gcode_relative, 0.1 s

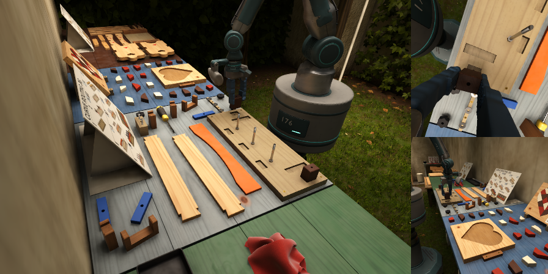R 320 -221 89, 4 12 -99, 95 -31 0, 39. Base. Camera 1156 344 597, -62 -53 -58, -66 75 3

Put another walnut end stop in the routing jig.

G91 G1 X0.6 Y0.1 Z-0.5 A0.1 B-0.4 C-0.5 S0.0
